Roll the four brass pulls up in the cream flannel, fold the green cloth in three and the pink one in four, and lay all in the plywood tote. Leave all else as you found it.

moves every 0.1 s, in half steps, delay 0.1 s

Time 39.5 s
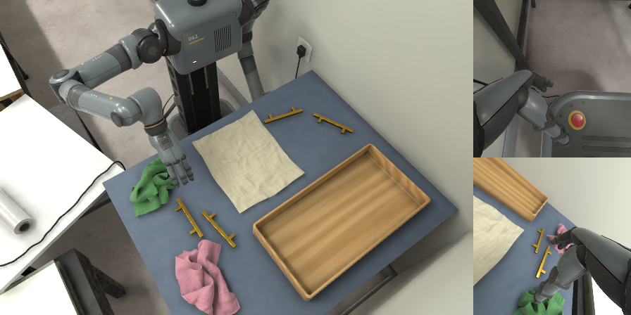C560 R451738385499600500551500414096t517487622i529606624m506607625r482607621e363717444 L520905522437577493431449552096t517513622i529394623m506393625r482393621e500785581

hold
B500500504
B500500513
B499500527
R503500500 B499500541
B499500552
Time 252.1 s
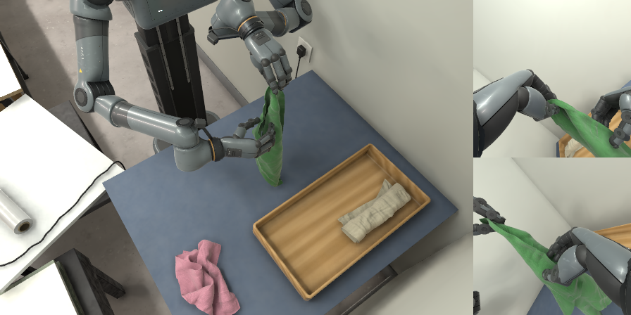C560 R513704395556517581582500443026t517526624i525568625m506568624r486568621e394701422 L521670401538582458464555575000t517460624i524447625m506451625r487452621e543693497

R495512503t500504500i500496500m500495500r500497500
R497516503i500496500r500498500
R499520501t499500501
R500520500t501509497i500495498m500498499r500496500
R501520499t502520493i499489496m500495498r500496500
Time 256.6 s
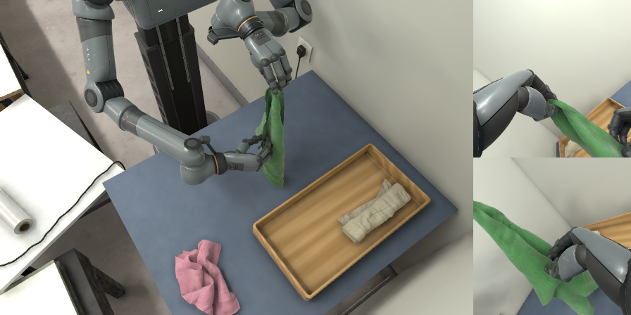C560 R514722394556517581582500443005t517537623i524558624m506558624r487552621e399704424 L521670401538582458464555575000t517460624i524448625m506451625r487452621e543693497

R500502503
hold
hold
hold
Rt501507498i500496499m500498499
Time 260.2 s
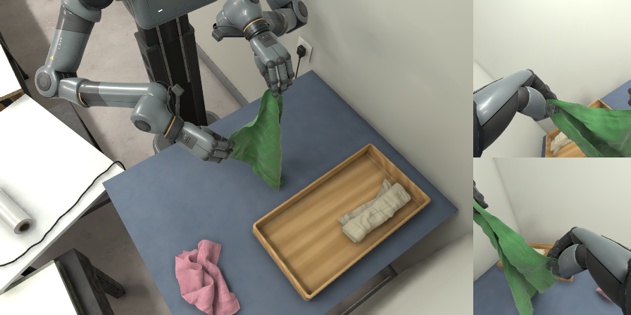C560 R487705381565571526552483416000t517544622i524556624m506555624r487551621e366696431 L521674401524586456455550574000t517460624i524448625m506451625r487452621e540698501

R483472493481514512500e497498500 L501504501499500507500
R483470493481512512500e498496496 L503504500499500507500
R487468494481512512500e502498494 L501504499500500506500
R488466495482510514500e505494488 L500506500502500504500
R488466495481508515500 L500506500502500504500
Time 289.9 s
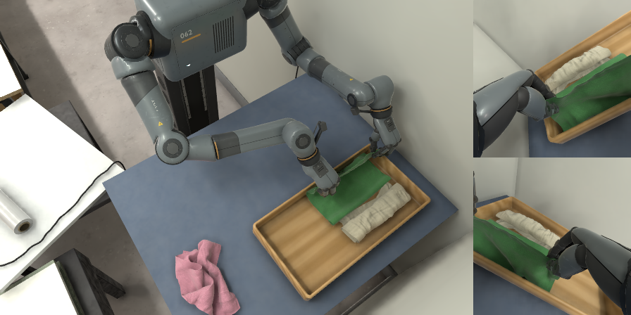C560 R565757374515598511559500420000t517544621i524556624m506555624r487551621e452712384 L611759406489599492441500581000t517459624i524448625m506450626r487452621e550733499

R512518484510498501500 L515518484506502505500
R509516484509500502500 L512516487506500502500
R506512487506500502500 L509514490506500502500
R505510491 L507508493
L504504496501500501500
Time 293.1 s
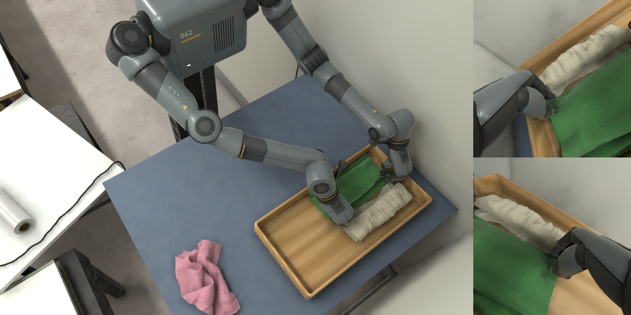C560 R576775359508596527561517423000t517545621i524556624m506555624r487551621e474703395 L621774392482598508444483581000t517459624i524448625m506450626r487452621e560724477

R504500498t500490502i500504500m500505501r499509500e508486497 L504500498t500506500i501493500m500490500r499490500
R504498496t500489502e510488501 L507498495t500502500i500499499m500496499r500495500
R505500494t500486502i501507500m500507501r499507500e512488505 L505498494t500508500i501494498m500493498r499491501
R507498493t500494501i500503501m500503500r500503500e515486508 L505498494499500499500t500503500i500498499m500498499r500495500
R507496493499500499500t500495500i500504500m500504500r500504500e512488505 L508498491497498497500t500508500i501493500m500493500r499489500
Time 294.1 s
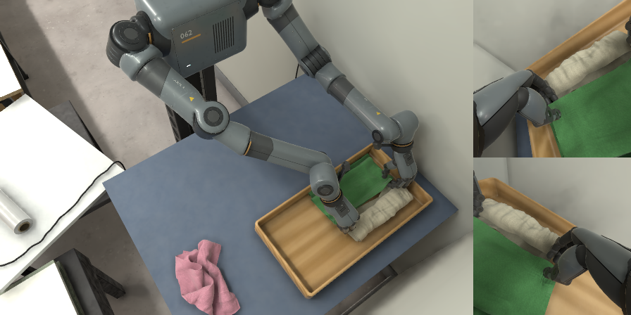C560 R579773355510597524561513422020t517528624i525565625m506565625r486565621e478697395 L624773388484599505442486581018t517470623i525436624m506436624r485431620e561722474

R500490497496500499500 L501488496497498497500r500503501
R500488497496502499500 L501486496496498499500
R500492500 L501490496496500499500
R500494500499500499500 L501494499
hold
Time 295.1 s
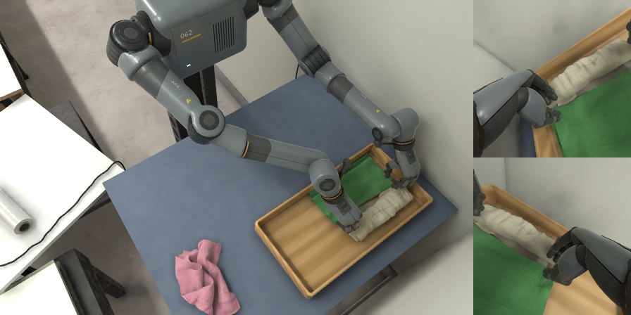C560 R579768354512598518560508421021t517528624i525566625m506566625r486566621e473697390 L624768387487599500442492581022t517473623i525434625m506434624r486433621e561723476

R493464505490502496500 L492464501492498491500r500499500
R495462503490502496500 L492464501491500492500
R496466502491502498500 L494466500493500493500
R497476503494502498500 L497476500494500495500
R499484501494502498500 L497484500
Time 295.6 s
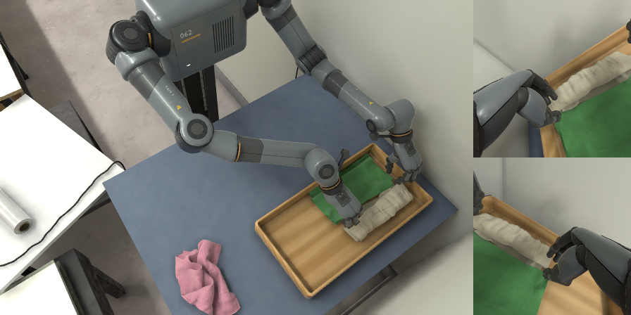C560 R578759354515598509559499419023t517527624i525567625m506567625r486567621e467696383 L623759386494600493441502580023t517473623i525433625m506433624r486433621e559726480

R497492500 L497492500499500499500
L500496500
hold
hold
R490490499499500501500t500499500i500501500m500501500r500501500 L490492502499500499500t500501500i500499500m500499500
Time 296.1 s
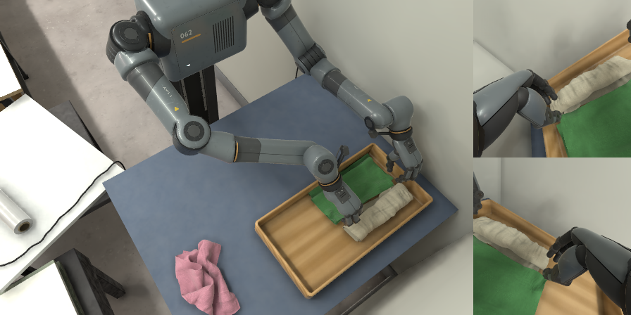C560 R578758354516598507558496419023t517527624i525567625m506567625r486567621e467696383 L623758386495600492441504580023t517473623i525433625m506433624r486432621e559726481

R474480496497500503500t500498500i500502500m500502500r500502500 L477484501498502496500t500502500r500499500
R457468494495500503500e460486464 L463474502498504493500i500499500m500499500
R447460493493500505500t500497500i500502500m500502500r500502500 L453468504498504493500t500502500i500498500m500498500r500498500
R443458492492500506500m500502500 L451466504495504493500
R444458493492500506500t500498500i500502500m500502500r500502500 L452468506495506493500t500502500i500498500m500498500r500498500
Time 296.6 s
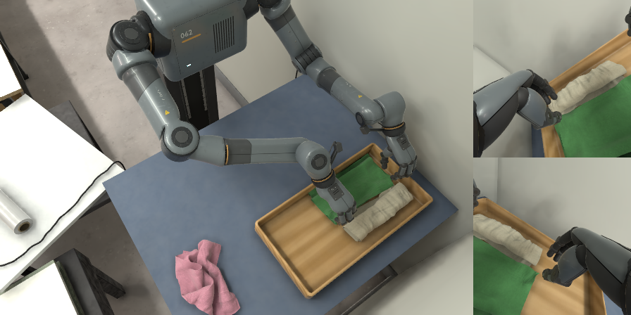C560 R568750353513599502558494419028t517525624i526569625m506569625r485569621e455693374 L614751387500599490443508582027t516475623i525431625m506431624r485431621e555730486

R444458493492500506500t500498500i500502500m500502500 L452468506497506492500
R446458492492500506500t500498500i500502500m500502500r500502500 L453466504497504492500i500499500m500499500
R449460492492500506500e459476477 L455468503497504495500i500499500m500499500
R454464494495500506500t500498500i500502500m500501500r500502500e466474481 L460474502497504495500t500501500r500499500
R466472496496500504500i500501500m500501500 L470480503498504496500
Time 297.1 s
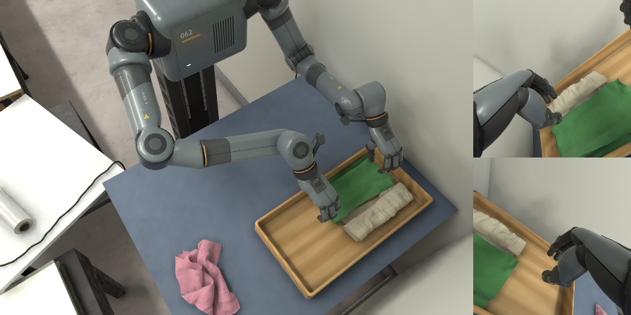C560 R553738350508599494558490419033t516522624i526571625m506572625r485572621e443687367 L602743388507599486448516584030t516476623i526430625m506429624r485429621e550733490

R477482496496500504500 L480486504500502497500
R489492498 L490492502
hold
R500500500
hold
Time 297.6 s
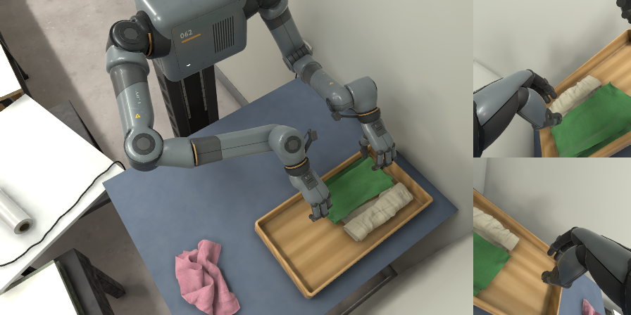C560 R549735350506599492558490420035t516521623i526572625m506573625r485573621e440686366 L598740388509599485449517584031t516477623i526429625m506429624r485429621e550733491

L500500500
R499500501501500499500
R494502500504500498500
R491502498508500499500e487516502
R486502495514498499500e482526505
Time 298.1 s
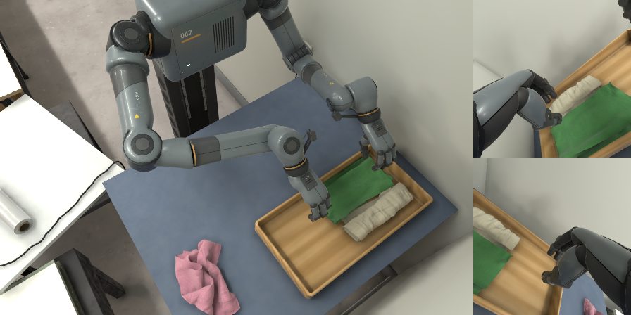C560 R548735350506600494559491419035t516521623i526572625m506573625r485573621e439686366 L598740388509599486449517584031t516477623i526429625m506429624r485429621e550733491

R478504494518498497500e473530506
R471504490521500495500e465532506
R465502485524498494500e459538509
R456500480525498493500e454544515
R445500472525498490500e446546519
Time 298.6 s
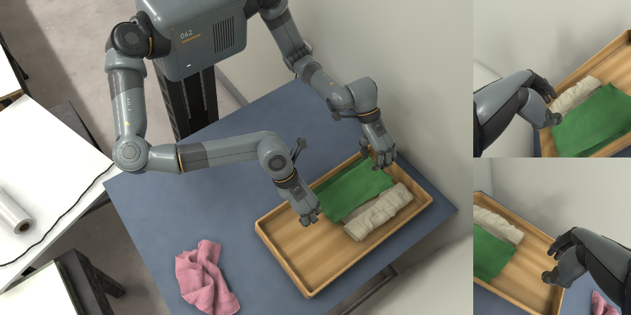C560 R539736347511598516560507420035t516521624i526572625m506573625r485573621e429698369 L598740388509599485449517584031t516477623i526429625m506429624r485429621e550733491

R434500466523498486500e439544523
R422498458522500485500e435544528
R409496452519500485500e433542534
R399494451516500482500e429540538
R388492446510502482500e425534543
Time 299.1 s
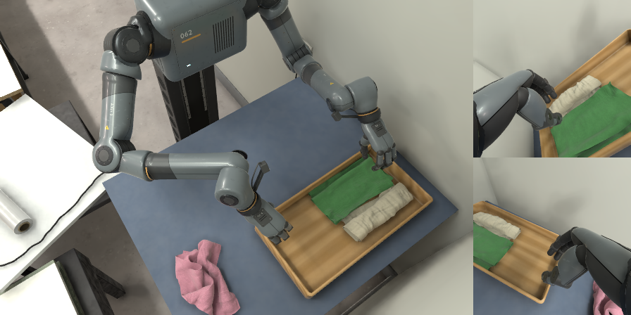C560 R519735337523591534562513423035t516521624i526572625m506573625r485573621e414707375 L598740388509599485449517584031t516477623i526429625m506429624r485429621e550733491

R376490446505504483500e423528547
R368488450500504482500e422520551
R366486456496504483500e427514553
R364482460492504488500e432508552
R371478468488504489500e436500551
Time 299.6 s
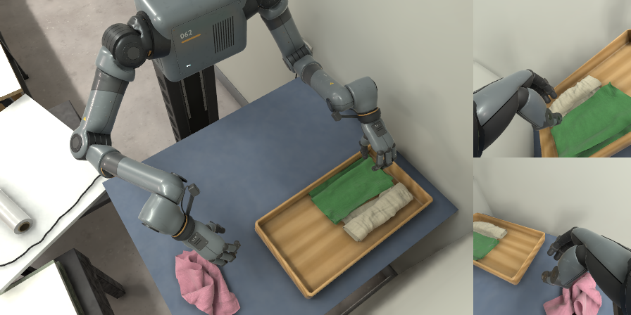C560 R481731323540586532561501420035t516521624i526572625m506573625r485573621e389715391 L598740388509599485449517584031t516477623i526429625m506429624r485429621e550733491

R375476475485504492500e439496550
R384474483486504495500
R395472489486504498500
R407474493484502500500
R423476496486502501500e465486530
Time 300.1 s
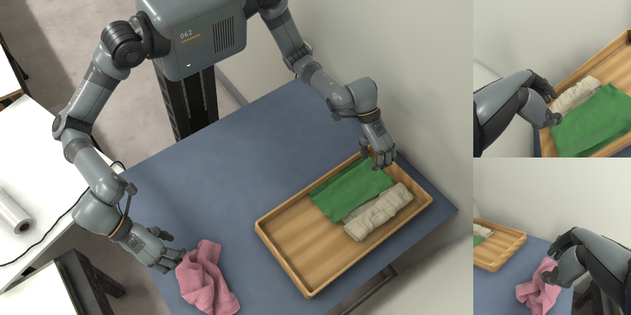C560 R450724317546587518558486419035t516521624i526572625m506573625r485573621e375713404 L598740388509599485449517584031t516477623i526429625m506429624r485429621e550733491

R442478499490502502500e472484523
R457484500493500502500e481488515
R474490499494500500500
R490494499
R497498500
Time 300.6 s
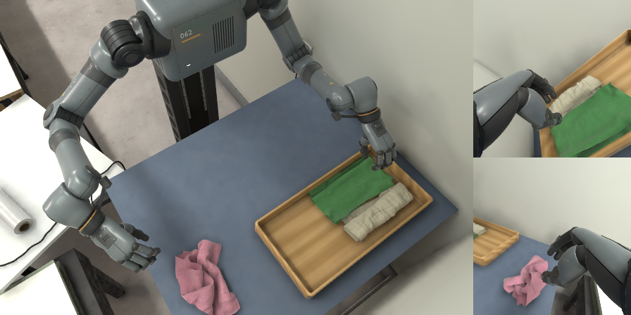C560 R439720317545588511557481420035t516521624i526572625m506573625r485573621e370711408 L598740388509599486449517584031t516477623i526429625m506429624r485429621e550733491

hold
hold
L480500498497504500500
L457500497496506499500
L436500494494508498500
L416500492493510496500i500499500m500499500
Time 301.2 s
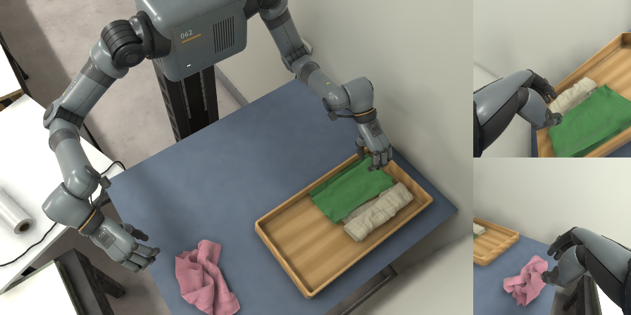C560 R440720317545589511557481420035t516521624i526572625m506573625r485573621e370711408 L592740388509598483452519585031t516477623i526429625m506429624r485429621e546735493

L409502491490512496500
L410502490491512498500
L413504490491510498500
L416504487491510498500t500501500
L416504487491512498500
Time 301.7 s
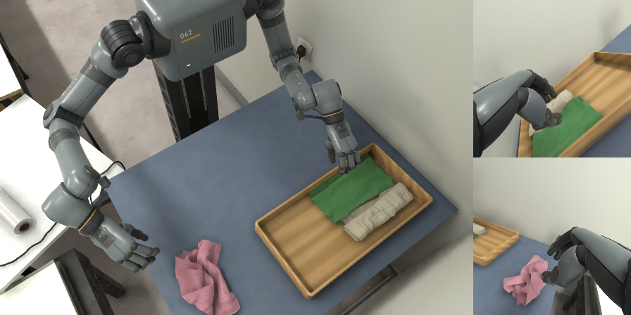C560 R439720317545589511557481420035t516521624i526572625m506573625r485573621e370711408 L570741385510596475461527588032t516477623i526428625m506428624r485429621e537739497

L417504485491512498500
L418506484491512498500
L418506481491512498500r500499500e482502508
L421508481491512498500e488502505
L422508479491512498500e500500503
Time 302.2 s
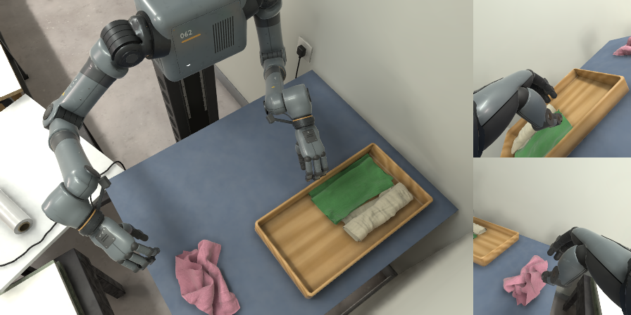C560 R439720317545589511557481420035t516521624i526572625m506573625r485573621e370711408 L545742379510593465472536589033t516478623i526428625m506428624r485428621e528741499

L422508476491510498500e508500497
L423510475491510498500e497500492
L426512475491512498500e492502488
L425514473493512499500e506500484
L426520472493512499500e512498481
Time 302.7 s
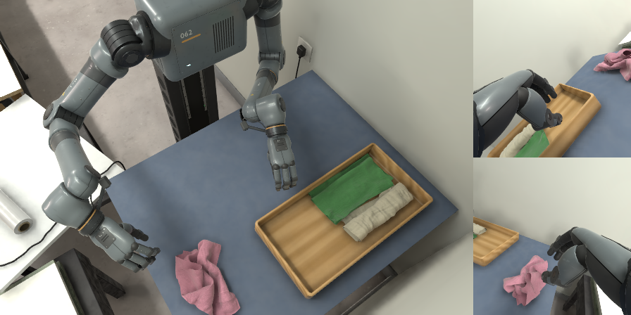C560 R439720317545589511557481420035t516521624i526572625m506573625r485573621e370711408 L523745371508590457483544588033t516478623i526428625m506428624r485428621e529741497

L429526472492512501500t501501500i500499500m500499500e511496478
L428532473492512501500e515496474
L428534473493512499500e515496471
L429538472493512499500e513494464
L430542470493510502500r500499499e512492460
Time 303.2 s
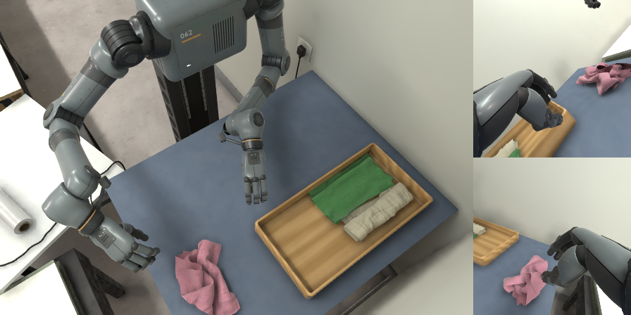C560 R439720317545589511557481420035t516521624i526572625m506573625r485573621e370711408 L505752364505587451492550586035t517479623i526428625m506427625r485428621e531740491

L432544469493510502500e511490454
L434546468492512501500e492494458
L440544471493512499500
L445540475494510500500
L458530478496508502500
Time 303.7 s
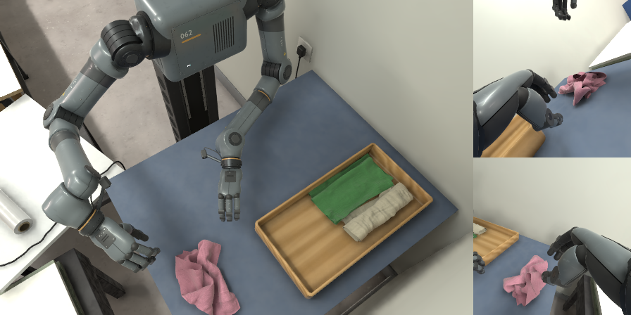C560 R439720317545589511557481420035t516521624i526572625m506573625r485573621e370711408 L485765354500583444501556583035t517479623i526427625m506427625r485427621e527739478

L472522486497506500500
L487512494
hold
hold
hold
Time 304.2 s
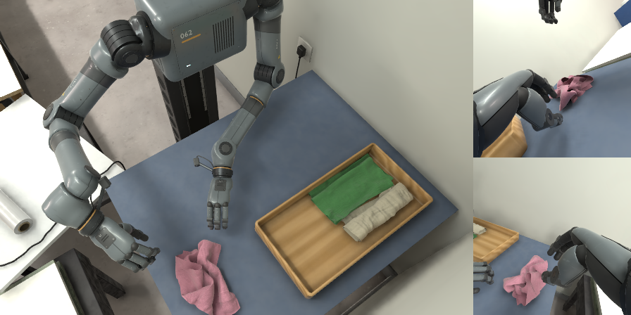C560 R439720317545589511557481420035t516521624i526572625m506573625r485573621e370711408 L479769351497582443504557582035t517479623i526427625m506427625r485427621e524738476

hold
hold
R506508502496504502500 L506496505
R510516506492508503500 L511492515501498501500
R518524510486514504500 L517488526503496500500
R522530511482518505500 L522484530504496498500
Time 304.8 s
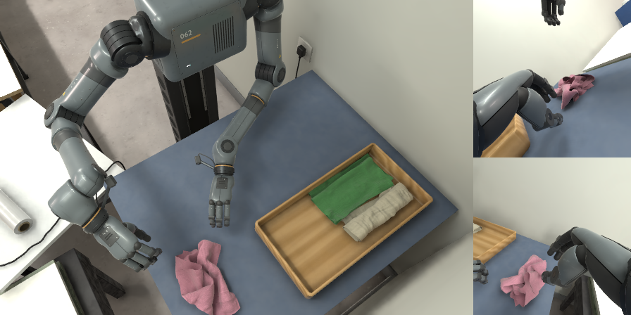C560 R441724318544590503552477418035t516521624i526572625m506573625r485573621e370713412 L482768354498583444503556582035t517479623i526427625m506427625r485427621e526739479

R525536511479520505500 L526482531504498501500
R527538508479520505500 L526480531504498501500e530498524
R526538507481520507500 L526480528504496498500e530498521
R524540506481520507500 L527478527504496498500
R526542504479520505500 L528478525506496500500
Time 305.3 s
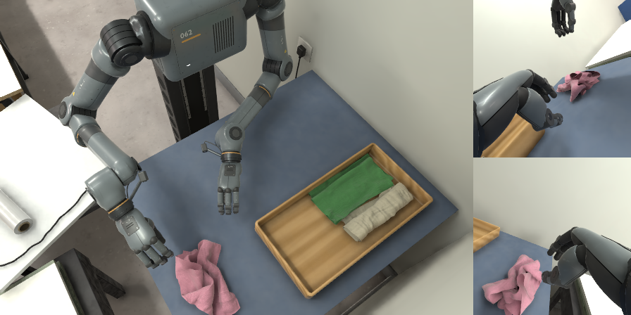C560 R448735319537591478538464415035t516521624i526572625m506573625r485573621e376724424 L489762363500585447501553585035t517479623i526427625m506427625r485427621e534739486

R526540504479520505500 L528476522504496501500
R527542503482518505500 L530476521504496504500
R527544503483518507500 L534474519508496509500
R527544500485518508500 L535474518509496516500
R527544497486516506500 L536472516510496522500
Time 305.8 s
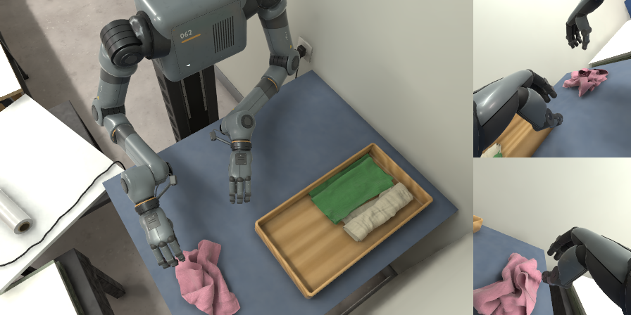C560 R455747319526587458525452416035t516521624i526572625m506573625r485573621e395737436 L497755369495588452494547588035t517479623i526427625m506427625r485427621e540738491

R527546494488516508500e573522530 L538470518513496525500e538486512
R528548493488516508500e565516523 L535468518513496525500e540484512
R525544493489514506500e561510519 L532470515510496522500
R522540493491512508500e559508515 L528472514508498521500
R517532493492510506500e547504510 L522478511507498517500
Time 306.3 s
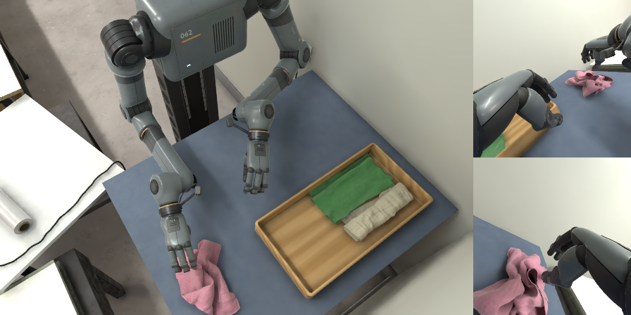C560 R461758317515583447518445419035t516521624i526572625m506573625r485573621e410741442 L505748373478589460482537591035t517479623i526427625m506427625r485427621e548734494

R512524495495508503500e534502506 L517484507506498511500
R507512498
hold
hold
L499498501499500501500
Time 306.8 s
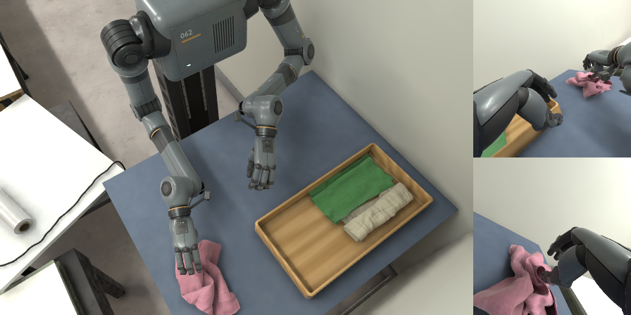C560 R463762317511582444516443420035t516521624i526572625m506573625r485573621e418742444 L508745375472588463479532592035t517479623i526427625m506427625r485427621e552733496

hold
hold
R500502497
R501504493e491500489
R502506489e486500482
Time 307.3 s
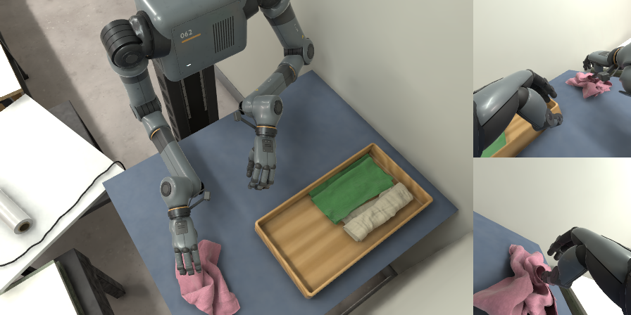C560 R463763316511582444516443420035t516521624i526572625m506573625r485573621e418742442 L508745375471588462479533592035t517479623i526427625m506427625r485427621e552733496

R503508487e490500481
R503508487e493500481
R503508484e493500481
R502508486e492500479
R502508486e490500481
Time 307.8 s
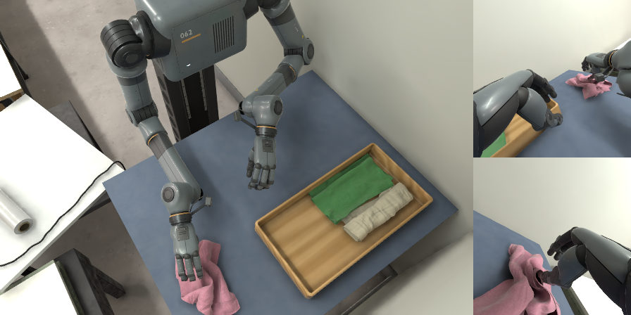C560 R464765312511582444516443420035t516521624i526572625m506573625r485573621e415742437 L508745375471588462479533592035t517479623i526427625m506427625r485427621e551733496

R500506484e492500479 L500500500
R502506483e495498479
R503508484e493498478
R503508484e492498479
R498506487e489496482
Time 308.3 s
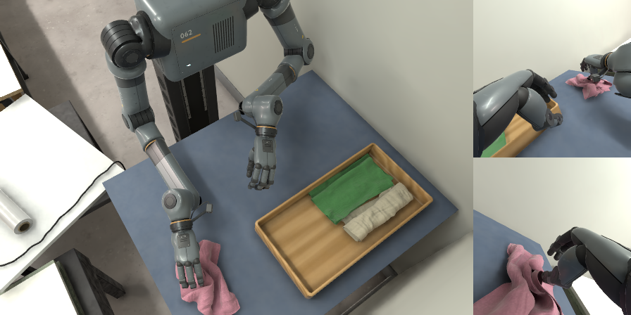C560 R465767307511582444515443420035t516521624i526572625m506573625r485573621e413741431 L508745375471588462479533592035t517479623i526427625m506427625r485427621e552733496

R492506491e486496485
R490506491e484496488
R488504492e484496488 L500500500
R487504494e488498492
R487504494e491498495
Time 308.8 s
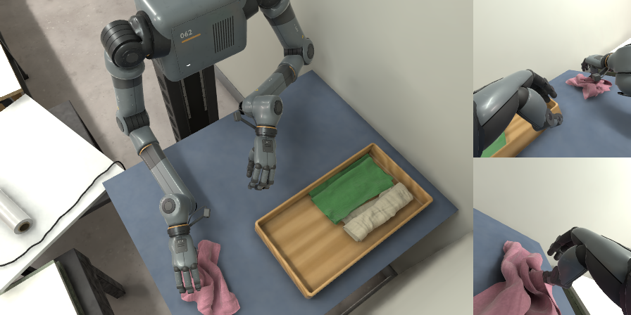C560 R462768305511582444516443420035t516521624i526572625m506573625r485573621e409740428 L508745375471588462479532592035t517479623i526427625m506427625r485427621e552733496

R490502494
R491500495
hold
hold
hold
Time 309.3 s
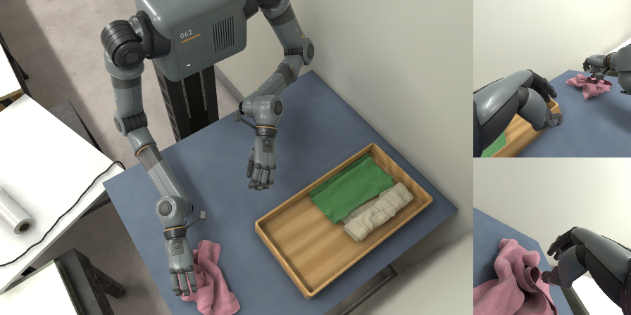C560 R460769304511582444515443420035t516521624i526572625m506573625r485573621e408740428 L508745375471588462479533592035t517479623i526427625m506427625r485427621e552733496

hold
R499496504
R498492509
R497488513
R497486516r500499500
R500486516
R504488514t500501500i500499500m500499500
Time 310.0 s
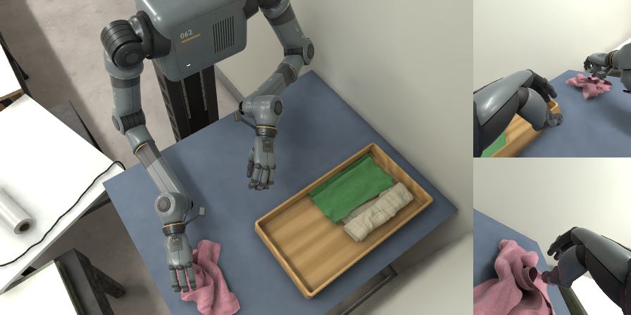C560 R460766307511582443516442420035t516521623i526572625m506573625r485573621e406740430 L508745375471588462479533592035t517479623i526427625m506427625r485427621e552733496

R508490512
R511490512
R515492513
R518494513r500499500
R516494512t500501500m500499500
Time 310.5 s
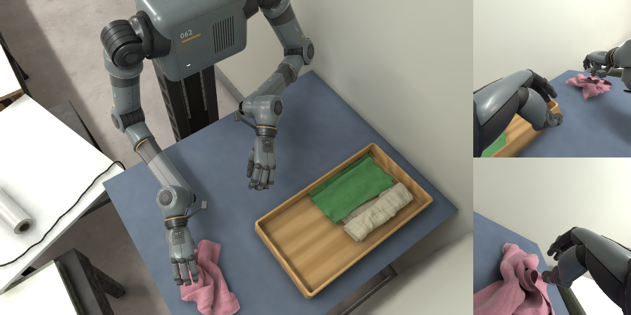C560 R462764310511582444515443420033t517522623i526571625m506572625r485572621e406740432 L508745375471588462479533592035t517479623i526427625m506427625r485427621e552733496

R512498508
R507506498
R504512493
R504516490
R505518488
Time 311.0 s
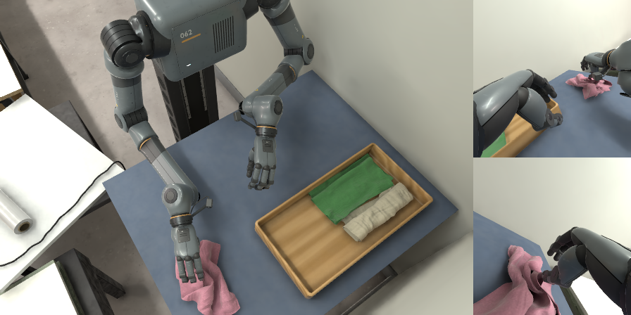C560 R465765311511582444515443420032t517522624i526571625m506571625r485571621e409740432 L508745375471588462479533592035t517479623i526427625m506427625r485427621e552733496

R505520488e503500484
R505518488e496498480
R505514488e496496480
R504512490e496496483
R504508493
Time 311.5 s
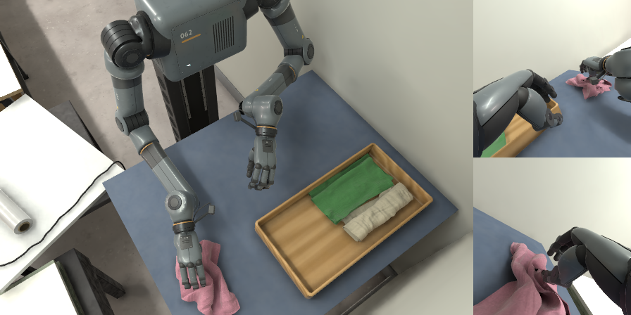C560 R466770307511582444515443420032t517523624i526571625m506571625r485571621e409740427 L508745375471588462479533592035t517479623i526427625m506427625r485427621e552733496

R502504494
R500502497
hold
hold
R497492503504500501500m500501500
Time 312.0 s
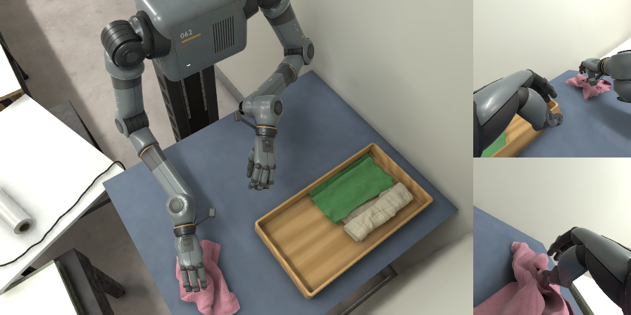C560 R467771306511582443516442420032t517523624i526571625m506571625r485571621e409740427 L508745375471588462479533592035t517479623i526427625m506427625r485427621e552733496

R495486506511500502500t500499500r500501500
R495482509516498503500i500501500
R494482510520498504500m500501500
R496486510523496504500t500499500r500501500
R499494507524496506500t500499500i500501500m500501500
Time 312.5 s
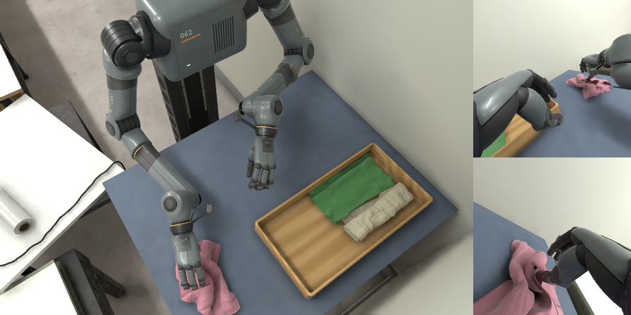C560 R465767309509590457518456412034t517522624i526572625m506572625r485572621e402737421 L508745375471588462479533592035t517479623i526427625m506427625r485427621e552733496

R499498501526496507500
R499498501526494507500t500499500i500501500m500501500r500501500
R499498501526494507500
R499496501524496506500t500499500m500501500r500501500
R500496500523496504500
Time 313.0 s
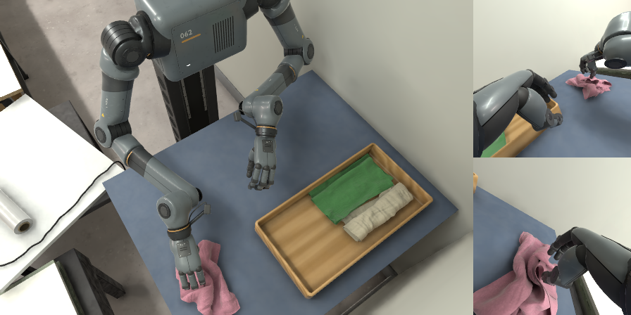C560 R465766310504598480524480405036t516521623i526573625m506573625r485574621e398732411 L508745375471588462479533592035t517479623i526427625m506427625r485427621e552733496

R500498500520496504500
R501498499516498503500
R500500497511498502500
R499498499506500502500
hold
